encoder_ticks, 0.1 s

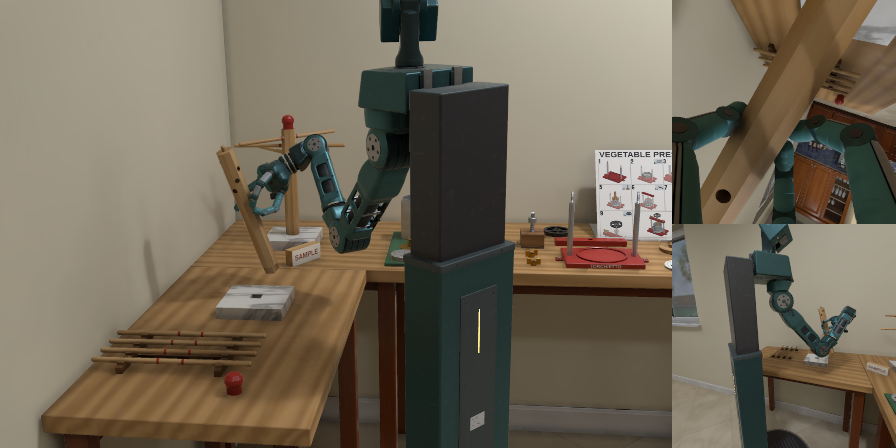R joints 12 34 111 61 -102 -144, 486 123 258, -24 81 -53, -97 -25 5, 30, tips 0 -45 153, 11 6 145, -10 6 143. Torso joints 618. Base. Camera -1249 1250 778, 75 -61 -27, -64 -77 -3
2183,2440,3307,2740,888,415,30,0,-45,153,11,6,145,-10,6,143,618,0,0,2048

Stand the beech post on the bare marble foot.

2192,2431,3282,2851,901,413,15,0,-8,140,0,0,138,-1,1,139,618,0,0,2048
